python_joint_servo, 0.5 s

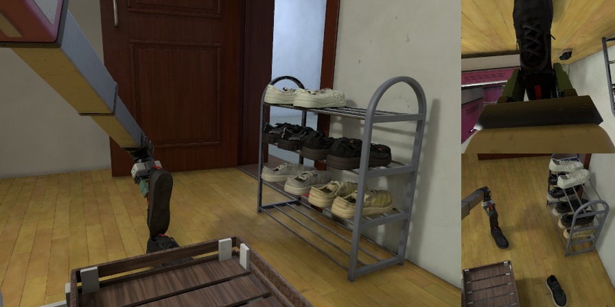R joints -66 61 277 280 -24 -99 -32, 353 751 257, 13 -69 -71, 98 21 -2, 52. Camera 129 -319 640, 42 88 -23, 90 -43 1
arm.servo_j([-1.153, 1.065, 0.277, 0.280, -0.418, -1.733, -0.560])
arm.gripper.move(0.052)

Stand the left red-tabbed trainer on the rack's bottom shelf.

arm.servo_j([-1.171, 1.100, 0.308, 0.311, -0.314, -1.713, -0.456])
arm.gripper.move(0.049)
